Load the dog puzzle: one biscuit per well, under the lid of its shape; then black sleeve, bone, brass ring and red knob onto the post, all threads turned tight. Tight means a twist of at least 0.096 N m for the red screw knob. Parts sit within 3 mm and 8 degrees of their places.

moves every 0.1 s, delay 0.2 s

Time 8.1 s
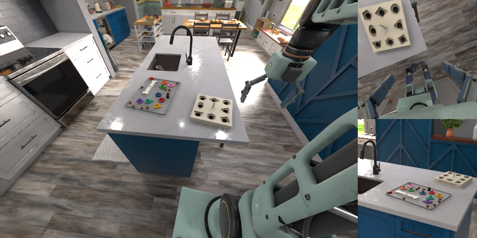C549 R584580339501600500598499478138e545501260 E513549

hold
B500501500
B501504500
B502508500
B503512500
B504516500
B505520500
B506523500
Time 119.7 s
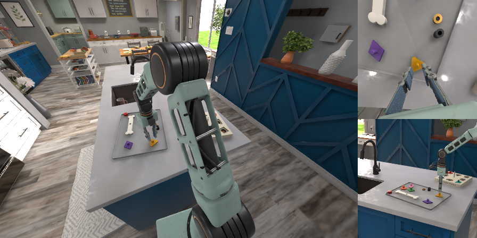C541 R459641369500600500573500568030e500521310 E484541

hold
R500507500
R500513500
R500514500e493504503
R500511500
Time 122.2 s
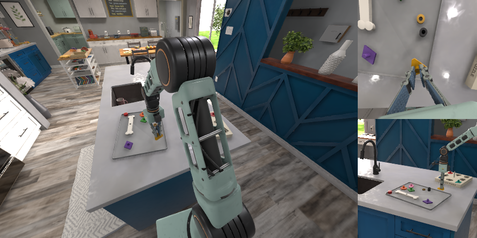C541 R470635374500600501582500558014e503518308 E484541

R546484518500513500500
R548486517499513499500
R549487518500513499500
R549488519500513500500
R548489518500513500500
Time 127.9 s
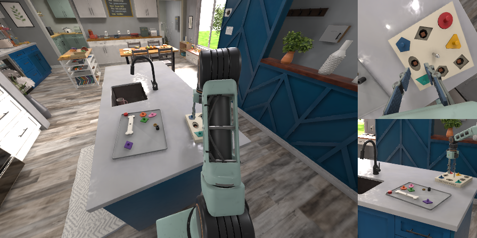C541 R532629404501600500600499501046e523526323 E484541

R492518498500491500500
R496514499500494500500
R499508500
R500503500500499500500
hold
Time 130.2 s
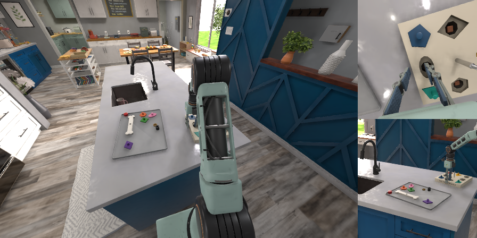C541 R523647403501600500598499521046e521531328 E484541

hold
R499495500
R498486500
R493477502501499501500
R484474504501499501484
R471478507502498501500
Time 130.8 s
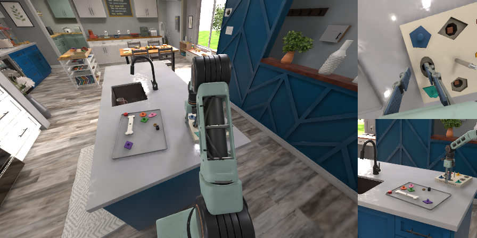C541 R523644403501600500598499521046e521529326 E484541

R459483510503497501500
R452487511504497501500
R451491512504497501500
R451495512504497501500
R450497512504496501500
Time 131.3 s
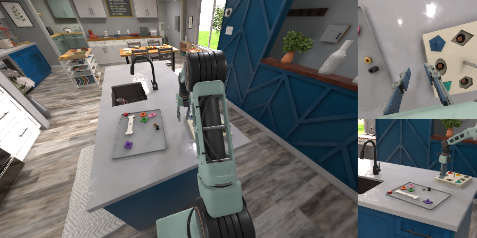C541 R503633407499600506597500526037e513528324 E484541

R450499512504496501500
R450499512504497502500
R450501512505497502500
R451502512505497502500
R450503512504497502500
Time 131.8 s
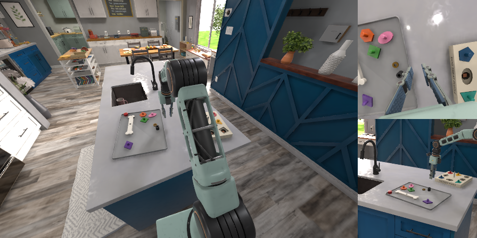C541 R478631413497599512595500531030e504532326 E484541

R450505512504496502500
R452507511504496502500
R456507511505497502500
R461508510505497502500
R466509508504497502500
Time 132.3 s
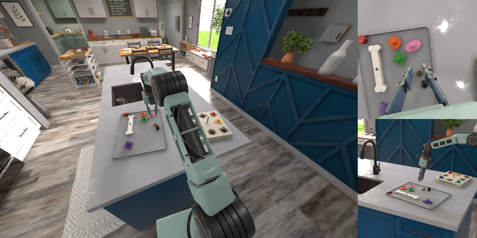C541 R452633419493598518593500537030e493542329 E484541

R474511507503497502500
R481511505503498501500
R488510503502499501500
R494507501502499501500
R498504501
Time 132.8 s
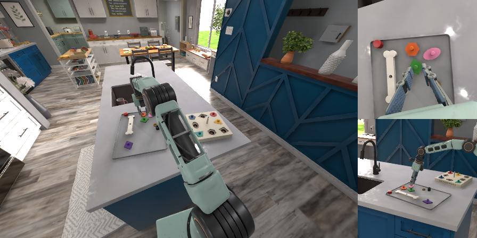C541 R435639423490596524591499541030e484552332 E484541

hold
hold
R500507500
R500514500
R500516500499500500500
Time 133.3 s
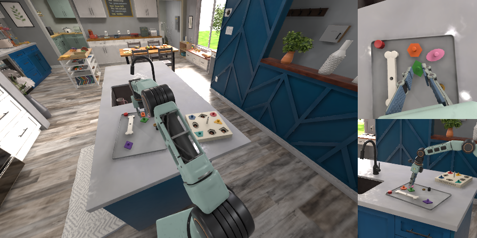C541 R433641424488596526591499542030e484553332 E484541

R500511500
R500507500
R500505500
R500503500
hold
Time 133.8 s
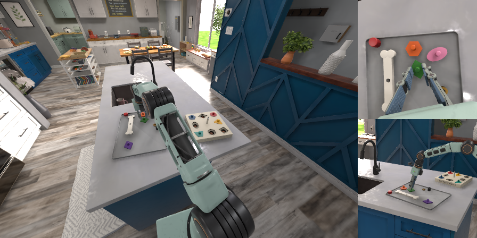C541 R433647424489596525591500542030e483556333 E484541

hold
R500500500500500500470
hold
hold
hold
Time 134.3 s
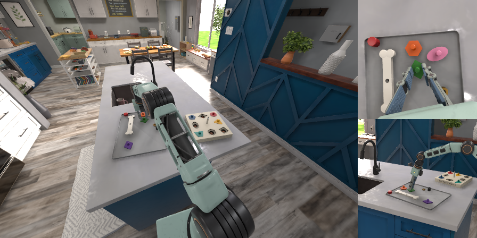C541 R433648424488596525591500542022e483556333 E484541

hold
hold
hold
hold
R502492500
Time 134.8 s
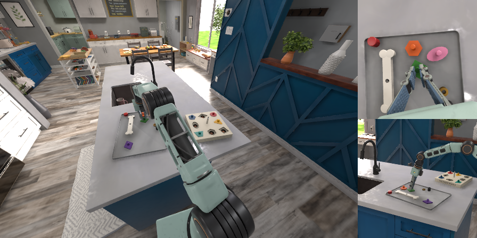C541 R433648424488596525591500542014e483556333 E484541

R504484499500501500500
R513478497500502500500
R524476494500504500500
R536476492500506500500
R544477490500506500500
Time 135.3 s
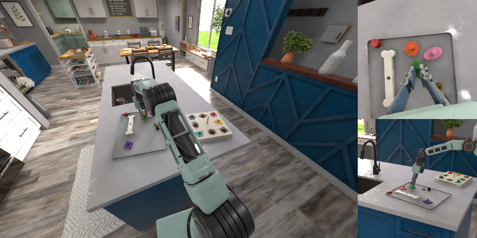C541 R439640422489596526592500539014e487548330 E484541

R548481489499506500500
R550483488499507499500
R549486488499507499500
R549487488499506499500
R551488488499506500500
